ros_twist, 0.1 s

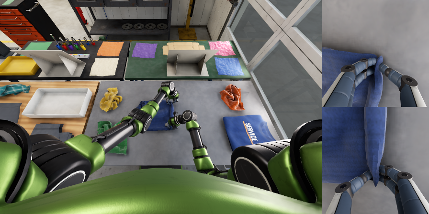R 373 -78 821, 0 15 -99, -2 -99 -15, 4, tips 0 -13 145, 12 10 146, -12 8 147. L 595 -87 822, 1 14 -99, 3 -99 -14, 4, tips 0 14 144, 12 -6 146, -12 -7 146. Base. Head 0 62. Camera 96 -1 1683, 47 0 -88, 0 -100 0

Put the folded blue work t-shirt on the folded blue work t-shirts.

right_twist: {linear: {x: 0.002, y: 0.020, z: 0.069}, angular: {x: 0.18, y: 0.00, z: -0.09}}
right_gripper: {position: 0.000}
right_thumb: {thumb_x: 0.000, thumb_y: 0.000, thumb_z: 0.000}
right_index: {index_x: 0.000, index_y: 0.000, index_z: 0.000}
right_middle: {middle_x: 0.000, middle_y: 0.000, middle_z: 0.000}
left_twist: {linear: {x: 0.002, y: 0.028, z: 0.069}, angular: {x: -0.09, y: -0.09, z: 0.00}}
left_gripper: {position: 0.000}
left_thumb: {thumb_x: 0.000, thumb_y: 0.000, thumb_z: 0.000}
left_index: {index_x: 0.000, index_y: 0.000, index_z: 0.000}
left_middle: {middle_x: 0.000, middle_y: 0.000, middle_z: 0.000}
cmd_vel: {linear: {x: 0.000, y: 0.000}, angular: {z: 0.00}}
head: {pan: 0.00, tilt: 0.00}
